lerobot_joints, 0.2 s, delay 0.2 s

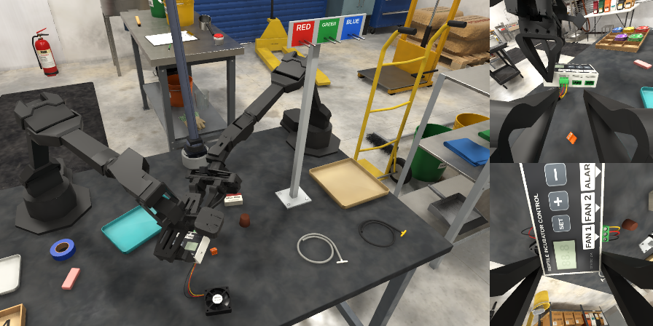R joints 31 28 70 20 71 -18, 485 -144 136, 1 38 -92, -69 67 26, 60. L joints 66 33 79 -76 21 -112, 392 -108 150, 66 -62 -43, -75 -61 -26, 30. Camera 969 -264 742, -72 34 -60, 42 91 2
{"right_j1.pos": 30.5, "right_j2.pos": 27.9, "right_j3.pos": 70.0, "right_j4.pos": 19.8, "right_j5.pos": 70.7, "right_j6.pos": -17.9, "right_grip.pos": 90, "left_j1.pos": 66.3, "left_j2.pos": 33.1, "left_j3.pos": 78.5, "left_j4.pos": -75.9, "left_j5.pos": 21.3, "left_j6.pos": -111.6, "left_grip.pos": 45}

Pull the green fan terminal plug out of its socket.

{"right_j1.pos": 30.5, "right_j2.pos": 27.9, "right_j3.pos": 70.0, "right_j4.pos": 19.8, "right_j5.pos": 70.8, "right_j6.pos": -17.9, "right_grip.pos": 83, "left_j1.pos": 65.3, "left_j2.pos": 36.4, "left_j3.pos": 74.1, "left_j4.pos": -74.9, "left_j5.pos": 22.8, "left_j6.pos": -112.5, "left_grip.pos": 45}
